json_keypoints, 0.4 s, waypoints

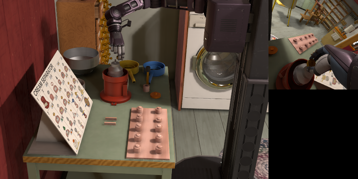R 506 -34 205, 0 1 -100, -27 96 1, 21, tips 13 21 105, 20 54 106, 5 55 105, -8 35 47, -18 35 43. Base. Camera 370 1648 892, 4 -89 -45, -100 -5 2
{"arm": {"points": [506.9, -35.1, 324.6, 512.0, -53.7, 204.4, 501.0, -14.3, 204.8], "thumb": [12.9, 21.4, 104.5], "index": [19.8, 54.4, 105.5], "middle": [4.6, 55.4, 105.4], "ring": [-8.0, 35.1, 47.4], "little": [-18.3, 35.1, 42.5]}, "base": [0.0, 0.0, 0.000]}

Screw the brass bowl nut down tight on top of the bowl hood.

{"arm": {"points": [527.4, -36.6, 331.2, 531.7, -48.4, 211.1, 523.2, -23.6, 211.3], "thumb": [14.6, 43.1, 97.2], "index": [18.2, 43.9, 102.4], "middle": [5.0, 44.6, 101.1], "ring": [-8.5, 35.7, 46.8], "little": [-18.1, 35.3, 42.3]}}
